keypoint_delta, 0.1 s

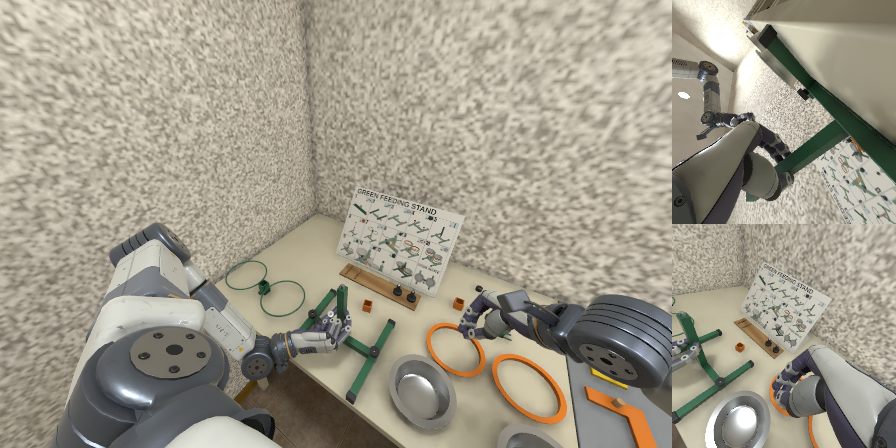R 258 424 263, -33 94 7, 22 0 98, 0, tips 16 41 123, 24 50 125, 6 49 124, -10 41 61, -21 40 55. L 14 547 384, 56 -15 82, -82 1 57, 13, tips 11 -31 124, 23 -59 126, 5 -60 125, -10 -43 56, -22 -42 51. Base. Head 42 34. Camera 1521, 0 55 83, 100 0 0

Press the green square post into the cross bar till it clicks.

R500500499t500503499i499498499m500500500r500499500l500500501 L500500500504499497496499502t500501500i500499500m500499500r500500500l500500500 B500500500 E499500
